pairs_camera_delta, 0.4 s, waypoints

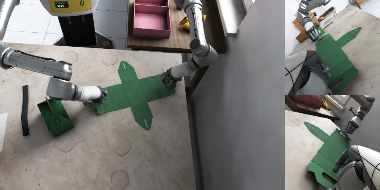R -217 26 1021, 0 46 89, 94 -29 15, 23, tips 15 23 122, 17 77 123, 7 47 81, -11 43 72. L 141 -68 1111, -19 50 84, 92 -20 33, 24, tips 15 -22 122, 17 -78 124, 7 -47 81, -11 -43 72. Base. Camera 944, 9 -48 -87

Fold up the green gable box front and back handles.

R: position x=+3 y=-9 z=-13 rotation rx=+0.1 ry=-0.4 rz=+0.2 grip=-1 thumb thumb_x=+0 thumb_y=+1 thumb_z=+0 index index_x=+0 index_y=-1 index_z=+0 middle middle_x=+0 middle_y=+0 middle_z=+0 ring ring_x=+0 ring_y=+0 ring_z=+0 | L: position x=-3 y=-7 z=-13 rotation rx=+0.0 ry=+0.3 rz=-0.3 grip=-3 thumb thumb_x=+0 thumb_y=-3 thumb_z=+0 index index_x=+0 index_y=+0 index_z=+0 middle middle_x=+0 middle_y=+0 middle_z=+0 ring ring_x=+0 ring_y=+0 ring_z=-1 | base forward=+0 left=+0 turn_left=+0.0
